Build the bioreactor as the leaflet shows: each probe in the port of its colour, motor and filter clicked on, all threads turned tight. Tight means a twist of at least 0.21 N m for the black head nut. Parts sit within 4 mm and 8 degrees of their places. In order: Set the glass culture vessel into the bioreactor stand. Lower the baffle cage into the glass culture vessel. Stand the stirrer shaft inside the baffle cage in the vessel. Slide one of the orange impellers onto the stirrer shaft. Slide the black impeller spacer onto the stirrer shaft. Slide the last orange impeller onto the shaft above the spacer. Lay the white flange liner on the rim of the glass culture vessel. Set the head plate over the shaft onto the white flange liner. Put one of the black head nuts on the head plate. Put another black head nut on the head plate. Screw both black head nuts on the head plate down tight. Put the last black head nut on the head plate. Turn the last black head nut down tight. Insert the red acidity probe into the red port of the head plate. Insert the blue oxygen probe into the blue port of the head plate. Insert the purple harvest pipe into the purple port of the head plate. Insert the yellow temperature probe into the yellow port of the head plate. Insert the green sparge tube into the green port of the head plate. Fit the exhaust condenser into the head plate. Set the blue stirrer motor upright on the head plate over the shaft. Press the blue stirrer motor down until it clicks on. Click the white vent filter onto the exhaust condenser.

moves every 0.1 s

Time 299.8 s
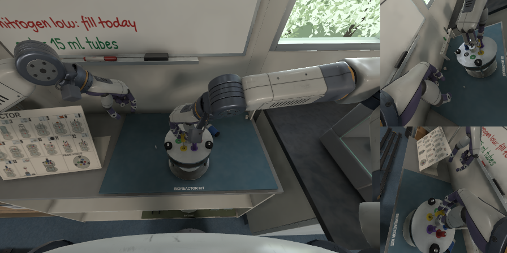C551 R494598321500600504413498549007t515534624i524557625m506556626r490543556l478542551e598539309 L446585337500600500424500435022t515479625i515427626m506457574r490460566l479461560e366559271 E500550

R500529500
R500523500
R500518500
R500512500
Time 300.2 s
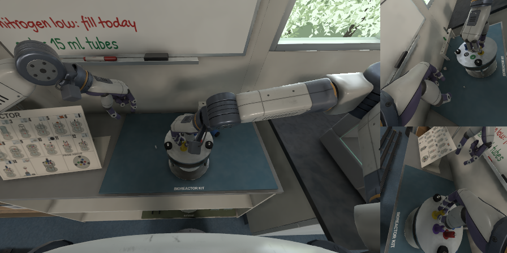C551 R494608321500600504413498549007t515534624i524557625m506556626r490543556l478542551e598546310 L446585337500600500424500435022t515479625i515427626m506457574r490460566l479461560e366559271 E500550

R500506500
Rt500506498i499497499m500497498
Rt500501500i500501500m500500501
Rt500498500i500502500m500502500
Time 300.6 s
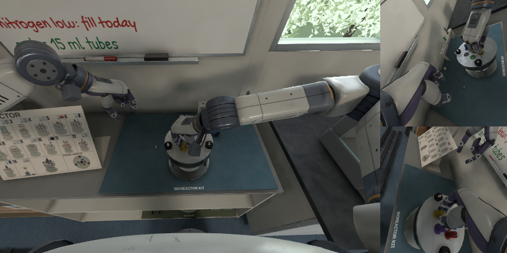C550 R494609321500600504413498549009t515533624i524557626m506556626r490543556l478542551e598547310 L446585337500600500424500435022t515479625i515427626m506457574r490460566l479461560e366559271 E500550

Rt500496500i500504500m500504500
Rt500493500i500508500m500510499r500499502l500499501
Ri500508500r500497503l501498505
Rt500498500i500505500m500505500r500498506l501499504
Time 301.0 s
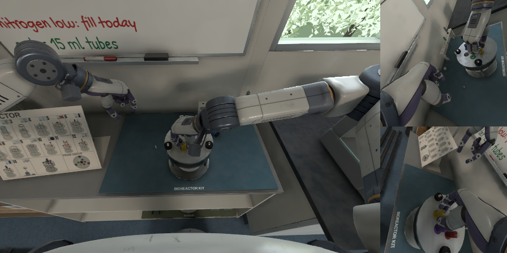C551 R494609321500600504413498549023t515527625i524564625m506565625r490542557l478540552e598547310 L446585337500600500424500435022t515479625i515427626m506457574r490460566l479461560e366559271 E500550

Rt500501500i500501500r500499504l501498504
Rl501499504
Rr500500502l500499504
Rr500500502
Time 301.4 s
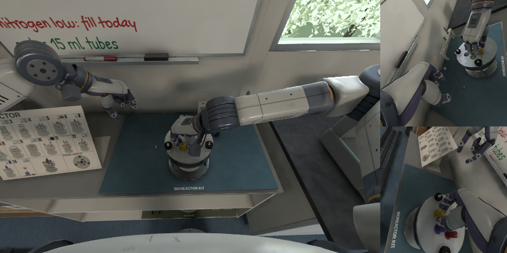C551 R494609321500600504413498549023t515528625i524566625m506566626r490540562l479539558e598547310 L446585337500600500424500435022t515479625i515427626m506457574r490460566l479461560e366559271 E500550

Rr500500502l500500502
Rr500500502
R500498500r500500502
R500486500r500500502e499488499
R501472502500501500500t500497500i500503500m500503500e501478497
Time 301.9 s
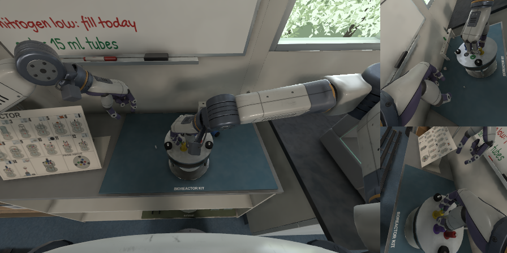C551 R494606321500600504413498549023t515528625i524566625m506566626r490540565l478539560e598546310 L446585337500600500424500435022t515479625i515427626m506457574r490460566l479461560e366559271 E500550

R509464512500506500500e508475492
R518468523500511500500t500498500e515480488
R526481536500516500500
R530494541500519501500
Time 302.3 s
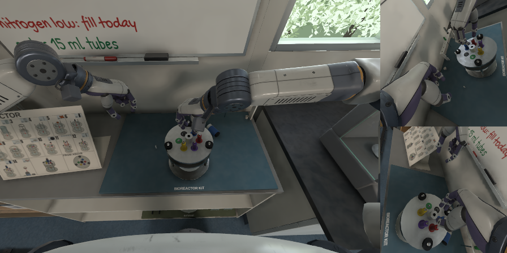C550 R501596331500600504421498562028t515525625i524568625m506569626r490540566l478539560e602538306 L446585337500600500424500435022t515479625i515427626m506457574r490460566l479461560e366559271 E500550

R532505545500521501500
R532507545500521500500
R531507544500521500500e508504495
R531506543499521500500e506502496
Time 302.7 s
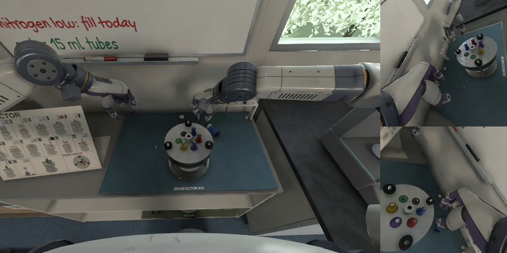C551 R513598348501600503441498581028t515525625i524568625m506569626r490540566l478539560e607541303 L446585337500600500424500435022t515479625i515427626m506457574r490460566l479461560e366559271 E500550

R532505544500521501500e504503497
R532506544500521500500e502504499
R532506545500521500500e500505501
R531506544500520500500e497504503
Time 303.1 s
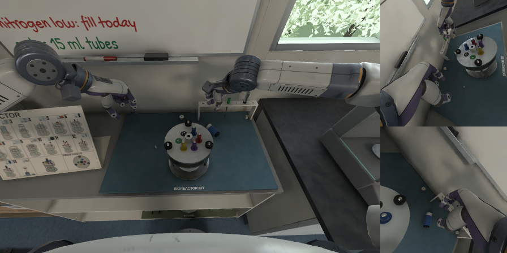C551 R524600362501600503463498593028t515525625i524568625m506569626r490540566l478539560e608542303 L446585337500600500424500435022t515479625i515427626m506457574r490460566l479461560e366559271 E500550

R531505544500520500500e496505504
R531506543500521500500e494504505
R532506544500521500500e491504507
R531506544501521500500e489504508
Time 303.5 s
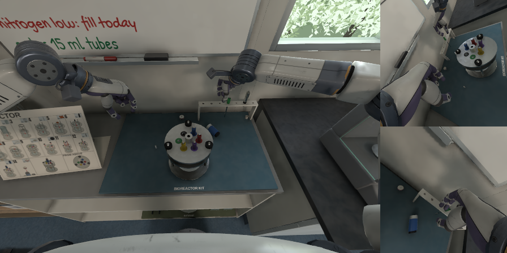C551 R537603381501600502493499600028t515525625i524569625m506569626r490540566l478539560e605543305 L446585337500600500424500435022t515479625i515427626m506457574r490460566l479461560e366559271 E500550

R532506544500521500500e486505510
R531507543500520501500e483506512
R528512539500518501500e483507511
R523518532501515500500
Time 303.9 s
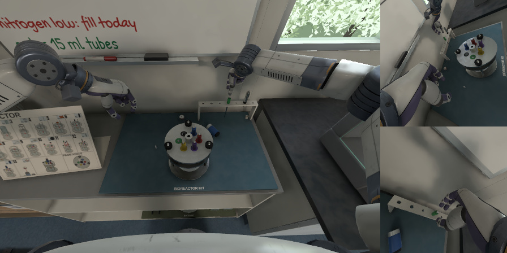C551 R549606397500600501518499598028t515525625i524569625m506569626r490540566l478539560e600546309 L446585337500600500424500435022t515479625i515427626m506457574r490460566l479461560e366559271 E500550

R514524520501510499500
R506526509
R501518502
R500508500500500500500
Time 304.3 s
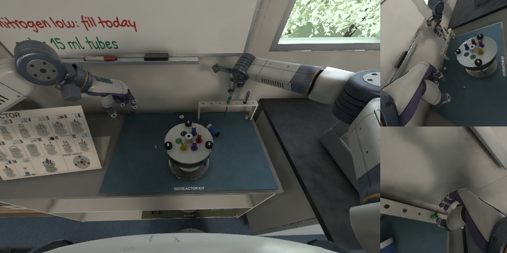C551 R551614401501600501524498597028t515525625i524569625m506569626r490540566l478539560e596550311 L446585337500600500424500435022t515479625i515427626m506457574r490460566l479461560e366559271 E500550

hold
hold
hold
R500509499
R500517498
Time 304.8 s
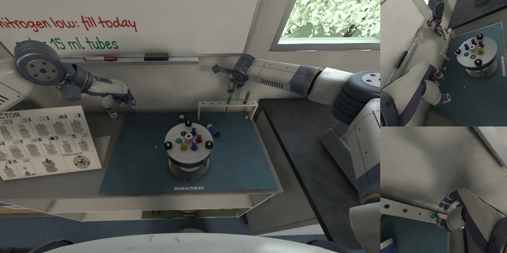C551 R551616401501600501524499597028t515525625i524569625m506569626r490540566l478539560e596551311 L446585337500600500424500435022t515479625i515427626m506457574r490460566l479461560e366559271 E500550

R500524498
R499521500
R500515500
hold
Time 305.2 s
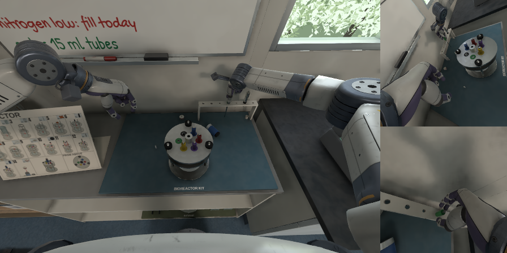C551 R551623400501600501524499597028t515525625i524569625m506569626r490540566l478539560e595555311 L446585337500600500424500435022t515479625i515427626m506457574r490460566l479461560e366559271 E500550

hold
Rt500506500i500494500m500494500
hold
Rt500506500i499494500m500494500
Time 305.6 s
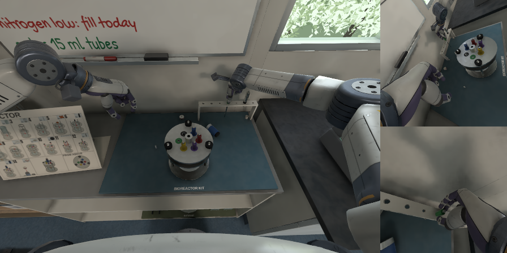C551 R551623400501600501524499597018t515530625i524563626m506564626r490540566l478539560e595555312 L446585337500600500424500435022t515479625i515427626m506457574r490460566l479461560e366559271 E500550

Rt500505500i499494500m500494500
Rt500505500i500494500m500494500
Rt500505500i500494500m500494500
Rt500500499i500499500m500494500
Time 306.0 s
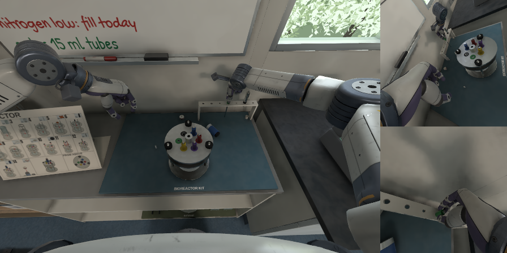C551 R551623400501600501524499597010t515533625i524559626m506559626r490540566l478539560e595555312 L446585337500600500424500435022t515479625i515427626m506457574r490460566l479461560e366559271 E500550

Rt501507498i499496499m500497498
Rt501514495i499494497m499495496r500500497l501501498
hold
Rr500500497l501501497
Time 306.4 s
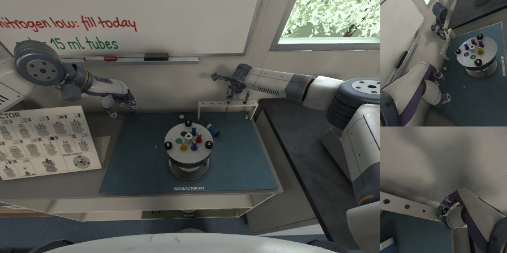C551 R551623400501600501524499597007t515535624i524558625m506558625r490540563l479540558e595555311 L446585337500600500424500435022t515479625i515427626m506457574r490460566l479461560e366559271 E500550

Ri498493498m500494498r500500497l501500497
hold
Rt501512497r500500497l500500498
Rt501513496m500493497r500500497l500500498
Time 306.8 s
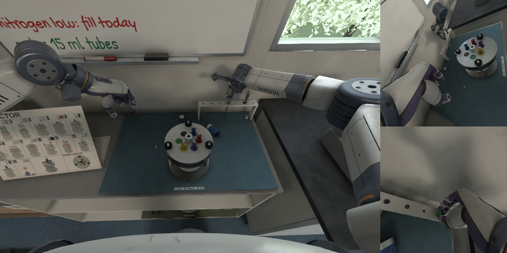C551 R551623400501600501524499597007t515535624i524558626m506558626r490540560l479540555e595555311 L446585337500600500424500435022t515479625i515427626m506457574r490460566l479461560e366559271 E500550

Rl500500498
R500497500t501514495i499492497r500501497l500501498
R500492500l500501498
R500481500t501515495e502488500
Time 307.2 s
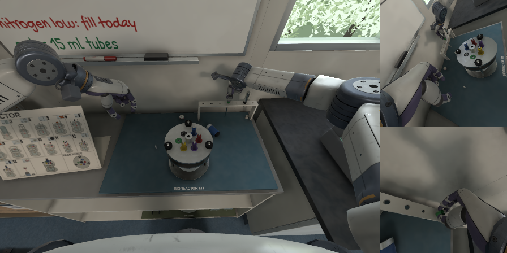C551 R551621400501600501524499597007t515535624i524557625m506558625r490541557l478541552e595555311 L446585337500600500424500435022t515479625i515427626m506457574r490460566l479461560e366559271 E500550

R499469500m500492496r500501499l500501499e503482498
R499459500i498492497l500501499e502478499
R500455499
R501453500t502516494r499502499
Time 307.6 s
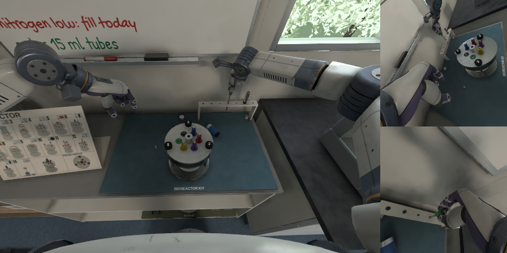C551 R551606400501600502524498597007t515535624i524557625m507558625r490542556l478542551e596548311 L446585337500600500424500435022t515479625i515427626m506457574r490460566l479461560e366559271 E500550

R501453500
R499454499t502517494
R497453497i498491497e499477497
R491457489500499500500e500476496
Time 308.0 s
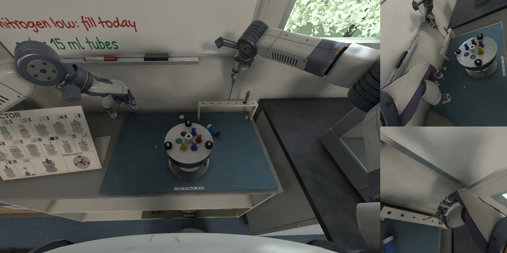C551 R551588400501600502524498597007t515536624i525557625m507558625r490543556l478542551e597540310 L446585337500600500424500435022t515479625i515427626m506457574r490460566l479461560e366559271 E500550

R481462479500498500500
R471471467500497500500
R464477459500496500500
R461482455500495500500
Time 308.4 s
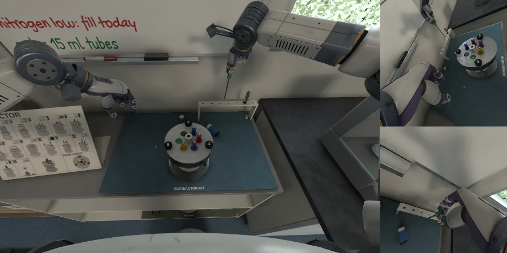C551 R540577387501600502520498598007t515535624i525557626m507558625r490543556l478542551e598533307 L446585337500600500424500435022t515479625i515427626m506457574r490460566l479461560e366559271 E500550

R460484454500495500500e498485497
R458484453500495500500e495484498
R459485454499495500500e490483500
R459485454499495500500
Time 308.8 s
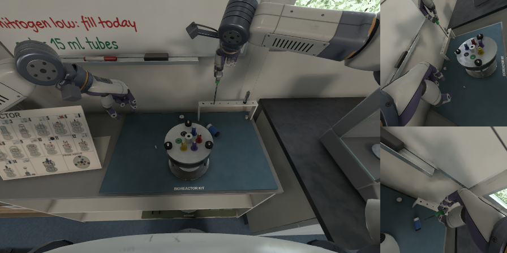C551 R526572371501600503515497599007t515535624i525557626m507558625r490543556l478542551e597527307 L446585337500600500424500435022t515479625i515427626m506457574r490460566l479461560e366559271 E500550

R459484454499495500500
R460484455500495500500
R459484454500495500500e479482503
R459484454500495500500e476479502
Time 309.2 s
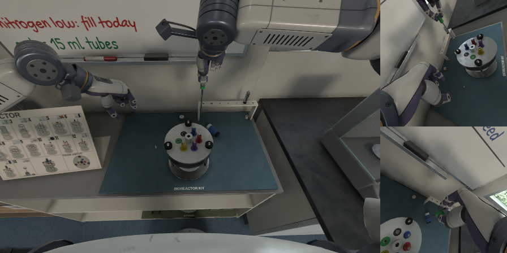C551 R508565351500600503507497600007t515535624i525557626m507558625r490543556l478542551e590521308 L446585337500600500424500435022t515479625i515427626m506457574r490460566l479461560e366559271 E500550

R459484453499495500500
R460486454499495500500
R461489455500495500500
R467500463500496501500
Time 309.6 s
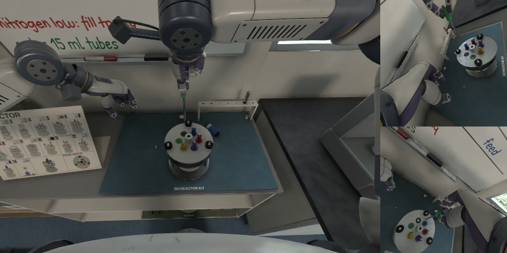C551 R493560334500600503501497600007t515535624i525557626m507558625r490543556l478542551e579514309 L446585337500600500424500435022t515479625i515427626m506457574r490460566l479461560e366559271 E500550

R477516474
R488530487499499500500
R496537496e493512508
R500538500
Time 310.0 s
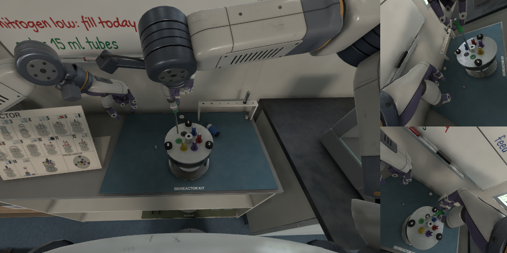C551 R489571329500600503499497600007t515536624i525557626m507558625r490543556l478542551e572516311 L446585337500600500424500435022t515479625i515427626m506457574r490460566l479461560e366559271 E500550

R501536500
R500528499
hold
R500504500
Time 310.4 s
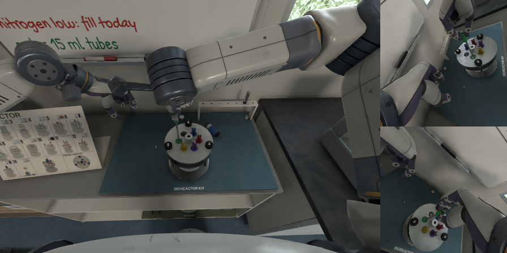C551 R489580329500600502499498600007t515536624i525557626m507558625r490543556l478542551e571521314 L446585337500600500424500435022t515479625i515427626m506457574r490460566l479461560e366559271 E500550

hold
hold
R501503501501500501500
R501506501t503516494i497490496
R501509501
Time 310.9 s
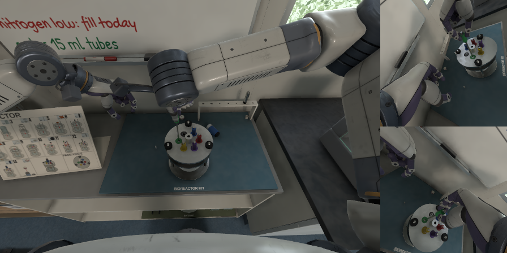C551 R489581329499600503499497600007t515535624i525557626m507558625r490543556l478542551e572522314 L446585337500600500424500435022t515479625i515427626m506457574r490460566l479461560e366559271 E500550

R501509500
hold
hold
R499500500
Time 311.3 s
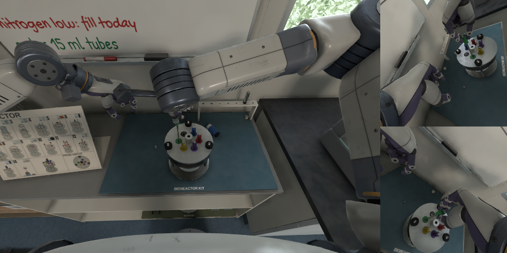C551 R489584329499600503499497600007t516535624i524557625m507557625r490543556l478542551e572523314 L446585337500600500424500435022t515479625i515427626m506457574r490460566l479461560e366559271 E500550

hold
hold
R500512500
R500523500
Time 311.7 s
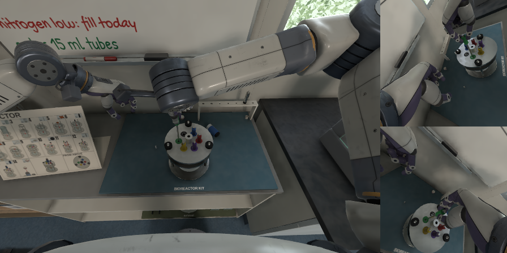C551 R489585329499600504499496600007t516535624i524557625m507557625r490543556l478542551e571524315 L446585337500600500424500435022t515479625i515427626m506457574r490460566l479461560e366559271 E500550

R500533500e494513505
R500533501e494514505
R500534500
R500533500
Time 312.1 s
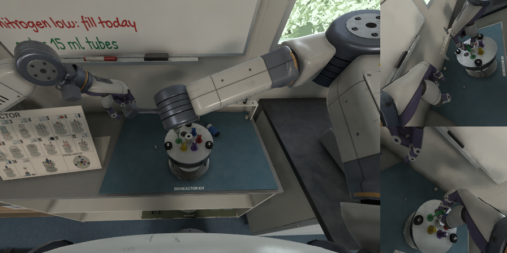C551 R489597329499600503499497600007t516535624i524557625m507557625r490543556l478542551e569529317 L446585337500600500424500435022t515479625i515427626m506457574r490460566l479461560e366559271 E500550

R500529500
R500524500
R500518500
R500514500500500499500t501516494
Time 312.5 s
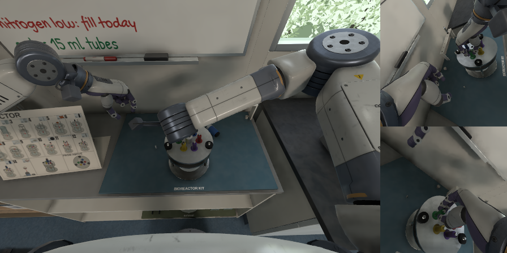C551 R489607329499600503499497600007t516535624i524557625m507557625r490543556l478542551e568536319 L446585337500600500424500435022t515479625i515427626m506457574r490460566l479461560e366559271 E500550

hold
R500503500t501512496i498493497m499494497
Rt501504499i499498499m500498499
Rt500499500i500501500m500501500
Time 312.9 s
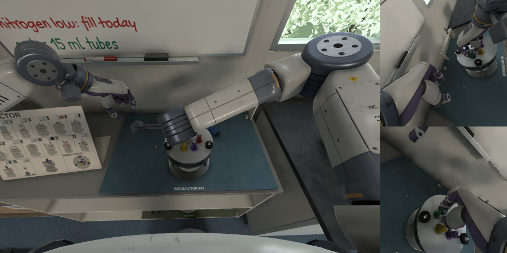C551 R489609329500600503499497600008t515535624i524557625m506557625r490543556l478542551e567537319 L446585337500600500424500435022t515479625i515427626m506457574r490460566l479461560e366559271 E500550

Rt500497500i500503500m501503500
Rt500495500i500505500m500505500
Rt500493500i500508500m500508500r500498504l501498504
Rt500496500i500506500r500499503l500499503
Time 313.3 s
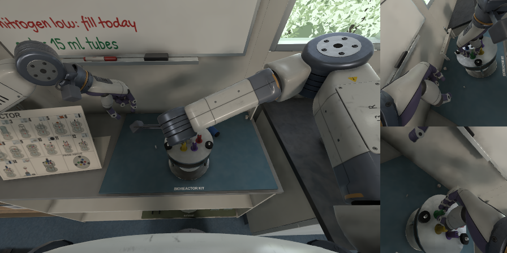C551 R489609329500600503499497600018t515530624i524563625m507563625r490543556l478541552e567537319 L446585337500600500424500435022t515479625i515427626m506457574r490460566l479461560e366559271 E500550

Ri500503500m500503500r500498507l501498506
Rr500499504l500500503
Ri500499500r500500504l500500503
Rr500500502l500500502
